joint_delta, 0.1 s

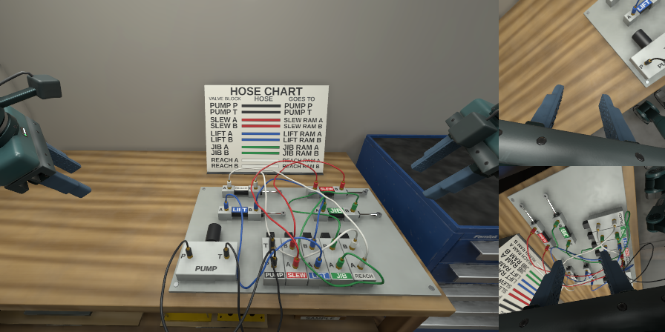R joints 93 78 -65 116 106 -91 -40, 406 -300 1122, 27 30 -91, -96 17 -23, 50. L joints 102 79 -74 127 92 -87 -3, 408 296 1121, 47 -12 -88, -72 -62 -30, 50. Torso joints 397. Base. Head 0 34. Camera 118 0 1343, 83 0 -56, 0 -100 0

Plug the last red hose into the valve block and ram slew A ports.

done
